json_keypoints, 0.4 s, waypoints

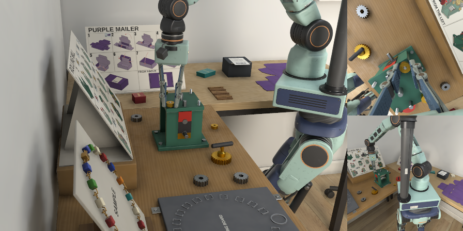R 369 395 172, 0 1 -100, 94 34 1, 24. Base. Camera -116 1446 633, 37 -83 -41, -91 -42 3
{"arm": {"points": [368.4, 394.6, 292.0, 348.1, 387.7, 171.9, 389.6, 403.0, 172.1]}, "base": [0.0, 0.0, 0.000]}

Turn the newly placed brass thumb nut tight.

{"arm": {"points": [367.8, 395.9, 292.9, 351.7, 406.3, 172.9, 385.7, 386.2, 173.0]}, "base": [-0.2, 0.1, 0.000]}
